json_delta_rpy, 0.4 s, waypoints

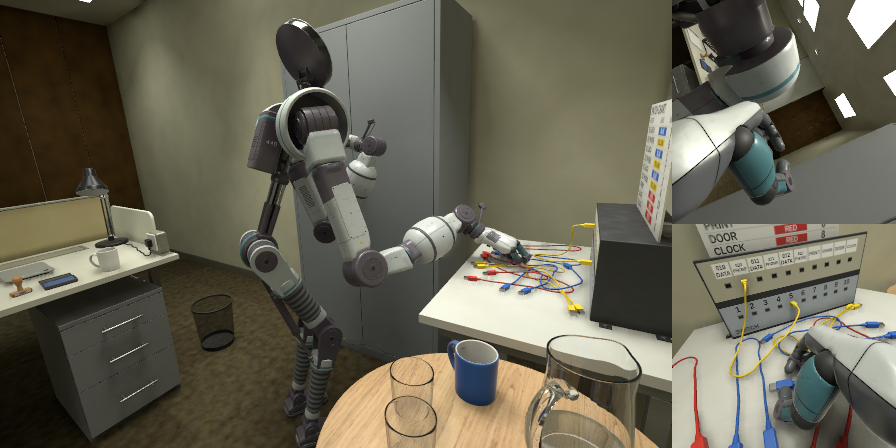R 702 -458 785, 64 -5 -76, -6 -100 1, 12, tips 23 35 133, 26 81 136, 9 54 86. L 314 237 1276, 17 97 18, 98 -18 1, 7, tips 24 -39 133, 26 -78 136, 9 -54 93. Base. Camera -336 -1247 1251, 38 89 -24, 91 -40 -7

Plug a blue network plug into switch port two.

{"right": {"position": {"x": 0.2, "y": -0.1, "z": 5.1}, "grip": 0.08, "thumb": {"thumb_x": 1.7, "thumb_y": 2.0, "thumb_z": 0.3}, "index": {"index_x": 0.4, "index_y": -0.6, "index_z": 0.2}, "middle": {"middle_x": 0.0, "middle_y": -0.4, "middle_z": 6.7}}, "left": {"position": {"x": 0.1, "y": 0.0, "z": -0.1}, "thumb": {"thumb_x": 0.1, "thumb_y": 0.0, "thumb_z": 0.0}, "index": {"index_x": 0.0, "index_y": 0.2, "index_z": -0.7}, "middle": {"middle_x": 0.0, "middle_y": -0.1, "middle_z": -0.8}}, "base": {"forward": 0.0, "left": -0.1, "turn_left": 0.0}}
